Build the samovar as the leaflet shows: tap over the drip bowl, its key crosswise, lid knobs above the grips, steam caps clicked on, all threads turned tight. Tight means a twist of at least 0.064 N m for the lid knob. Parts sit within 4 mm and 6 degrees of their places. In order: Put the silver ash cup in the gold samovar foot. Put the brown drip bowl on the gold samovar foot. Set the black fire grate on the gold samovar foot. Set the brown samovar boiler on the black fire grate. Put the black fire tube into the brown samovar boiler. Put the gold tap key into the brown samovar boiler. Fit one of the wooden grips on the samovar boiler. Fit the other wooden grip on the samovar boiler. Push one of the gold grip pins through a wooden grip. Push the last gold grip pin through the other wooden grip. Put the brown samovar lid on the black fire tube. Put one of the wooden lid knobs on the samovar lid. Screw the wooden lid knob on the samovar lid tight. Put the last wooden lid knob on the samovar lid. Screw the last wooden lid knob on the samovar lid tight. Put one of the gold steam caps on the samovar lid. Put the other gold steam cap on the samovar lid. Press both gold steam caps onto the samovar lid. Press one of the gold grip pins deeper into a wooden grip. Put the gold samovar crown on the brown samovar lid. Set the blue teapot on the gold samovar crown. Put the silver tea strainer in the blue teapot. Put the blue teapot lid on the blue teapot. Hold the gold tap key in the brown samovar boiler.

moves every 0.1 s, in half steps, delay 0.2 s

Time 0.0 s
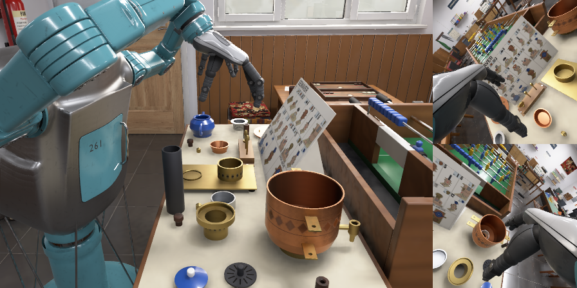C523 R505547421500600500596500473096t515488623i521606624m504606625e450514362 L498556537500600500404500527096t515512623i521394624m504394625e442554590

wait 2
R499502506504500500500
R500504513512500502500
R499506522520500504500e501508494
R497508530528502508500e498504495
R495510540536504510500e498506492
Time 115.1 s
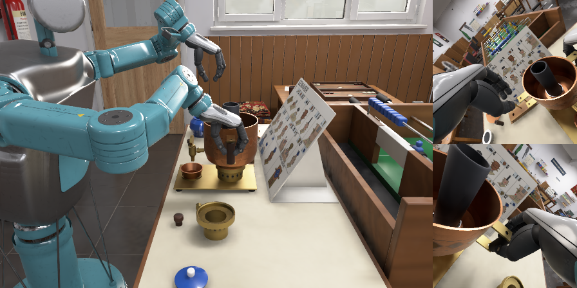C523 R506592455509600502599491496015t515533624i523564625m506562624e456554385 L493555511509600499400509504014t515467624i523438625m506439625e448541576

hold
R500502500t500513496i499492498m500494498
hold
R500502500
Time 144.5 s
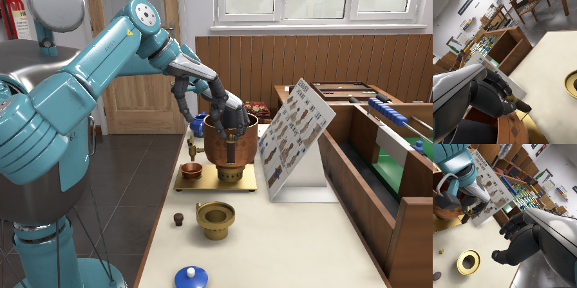C523 R490555420508600503595492531037t515521624i524573625m507573625e433541352 L506581456509600499402509520020t515471625i524436626m506436625e464546533

L510432507e496456498
L523422521500496500500
L543434543
L559458563499496502500
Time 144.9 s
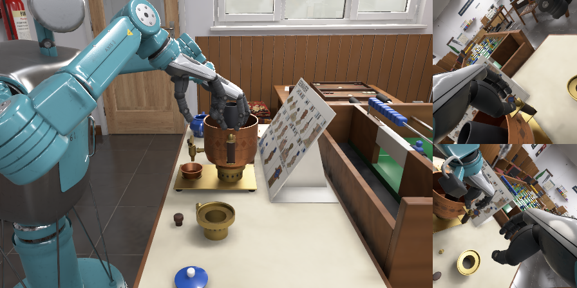C523 R490555420508600503595492531037t515521624i524573625m507573625e433541352 L509568458509600499402509519020t515471625i524436626m506436625e463538533

L566484576499494502500
L562500583500494500500
L552516586500494500500
L543528590e490518561
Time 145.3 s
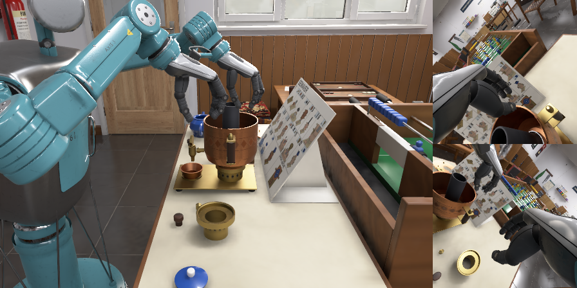C523 R490555420508600503595492531037t515521624i524573625m507573625e433541352 L522563473508600499402508515020t515471625i524436626m506436625e462538541

L534536595500496500500e485520567
L524538596500494500500
L513540595499494502500
L505542598499496502500
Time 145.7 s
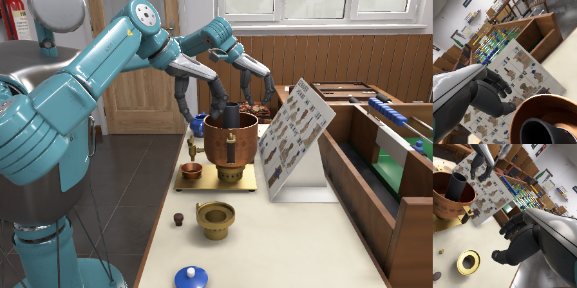C523 R490555420508600503595492531037t515521624i524573625m507573625e433540352 L529569490508600499401508512020t515471625i524436626m506436625e460542554

L496540597500496500500
L487538597500494500500
L477540594499494502500e454518573
L474546588499496502500e453518568
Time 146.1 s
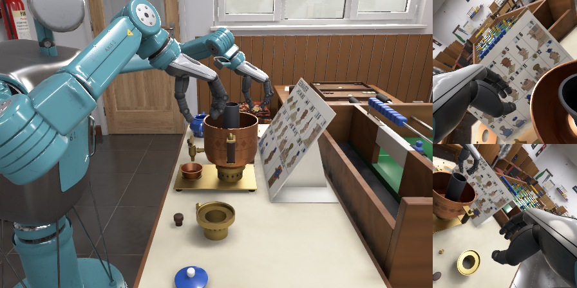C523 R490555420508600503595492531037t515521624i524573625m507573625e433541352 L529577511508600499401508509020t515471625i524436626m506436625e453549569

L475562568499496502500e458524553
L480574546499496502500
L491572522502496501500
L496560507
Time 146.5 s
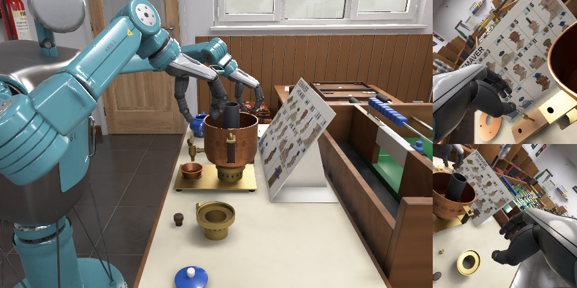C523 R489555420508600503595492531037t515521624i524573625m507573625e433541352 L524588527507600499400507505020t515471625i524436626m506436625e444554581

L498534499
L500512500
hold
hold
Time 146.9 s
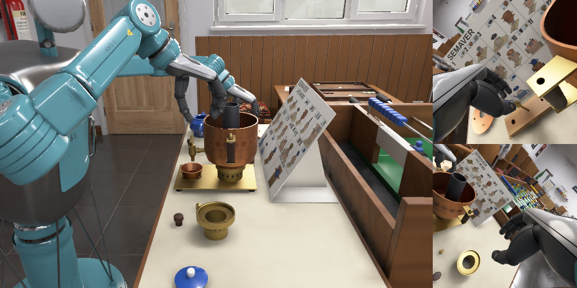C523 R490555420508600503595492531037t515521624i524573625m507573625e433541352 L523599529507600500400507504020t515471625i524436626m506436625e443557582

L502516501500498500500t500502500i500498500m500498500
L504532505t500503500i500497500m500497500
L503538504
L502534501
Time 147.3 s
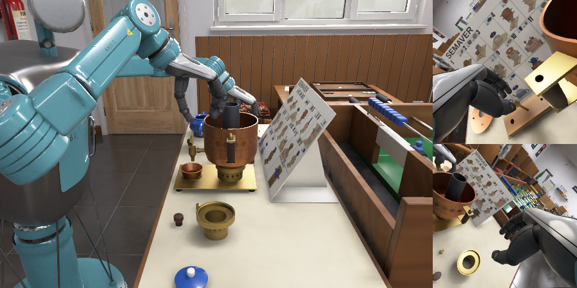C523 R489555420508600503595492531037t515521624i524573625m507573625e433541352 L524602530507600500400507503023t515472625i524435626m506434625e443559582

L500526500i500499500
L500518500
L500510500
L500506500
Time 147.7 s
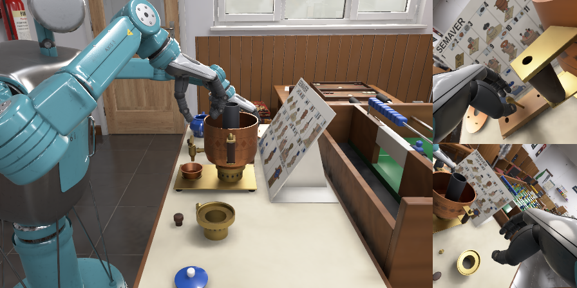C523 R490555420508600503595492531037t515521624i524573625m507573625e433541352 L524608530507600500400507503026t515473625i524433626m506433625e443561581

hold
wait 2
Lt500494500i500506500m500506500
Li500511500m500511500
Lt500494500i500506500m500505500
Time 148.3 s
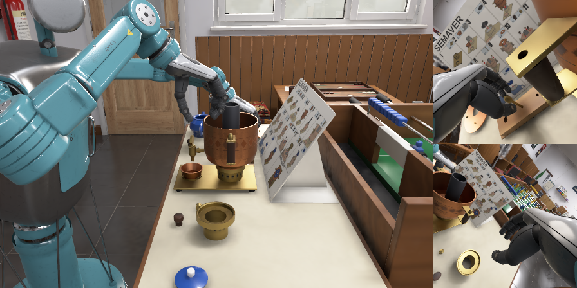C523 R490555420508600503595492531037t515521624i524573625m507573625e433541352 L524608530507600500400507503025t515473625i524433626m506433625e443561581

Lt500495500i500505500m500505500
Lt500499500m500501500
Lt501494498i500505499m500505499
Lt501488496i499507497m499507497
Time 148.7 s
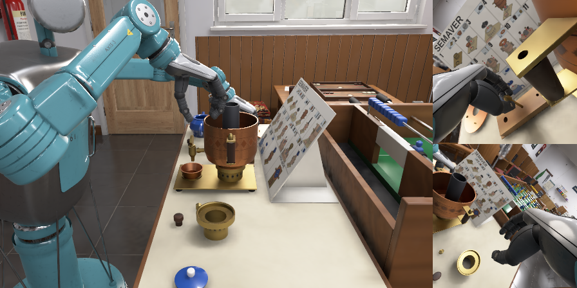C523 R490555420508600503595492531037t515521624i524573625m507573625e433541352 L524608530507600500400507503010t515466625i524441626m507441626e443561581

Lt501488496i499507497
L500496500
L500492500i499505499m500505498
L500484500
